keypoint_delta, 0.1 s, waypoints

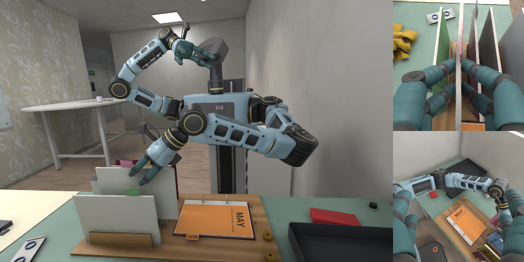R 6 -85 704, 51 49 -71, -78 -9 -62, 112, tips 19 -66 131, 19 66 131, -19 66 131, -19 -66 131. L -173 234 467, -73 68 7, 10 1 99, 0, tips 18 8 130, 19 -7 131, -19 -7 131, -19 8 131. Base. Camera 438, -2 24 97, 100 6 0

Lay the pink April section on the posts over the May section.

R501499500500502499500501499 L593491491499500502499501502t500477486i500535473m500535472r500464473 B500500500
